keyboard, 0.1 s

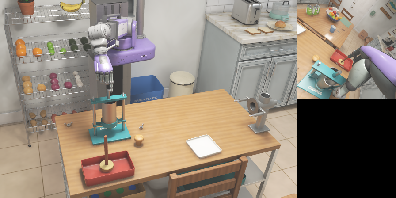R -146 744 1231, 2 100 -1, 32 -2 -95, 65, tips 15 -10 122, 16 103 119, 6 37 91, -9 32 78, -18 32 70. Base. Camera 1039, 3 55 83, 100 -5 0

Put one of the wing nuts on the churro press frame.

> d5 r4 w2 x5 thumb 0 4 0 index -1 -3 1
